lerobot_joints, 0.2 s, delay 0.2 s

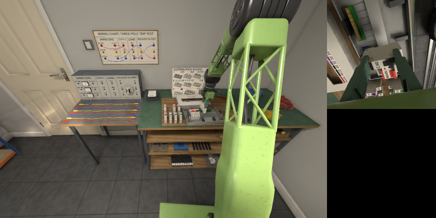R joints 6 33 107 0 40 75, 798 -82 135, 0 0 -100, -99 -16 0, 44. Torso joints 581. Base. Head 3 38. Camera 26 199 694, 78 4 -62, 6 -100 0
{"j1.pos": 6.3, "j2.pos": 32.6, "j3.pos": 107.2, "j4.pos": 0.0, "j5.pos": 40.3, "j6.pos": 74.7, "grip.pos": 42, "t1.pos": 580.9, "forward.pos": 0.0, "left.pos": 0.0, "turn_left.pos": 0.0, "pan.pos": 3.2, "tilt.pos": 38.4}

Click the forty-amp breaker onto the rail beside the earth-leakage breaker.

{"j1.pos": 6.5, "j2.pos": 34.5, "j3.pos": 108.5, "j4.pos": 0.3, "j5.pos": 36.9, "j6.pos": 74.1, "grip.pos": 28, "t1.pos": 581.0, "forward.pos": 0.0, "left.pos": -0.2, "turn_left.pos": 0.0, "pan.pos": 3.2, "tilt.pos": 38.4}
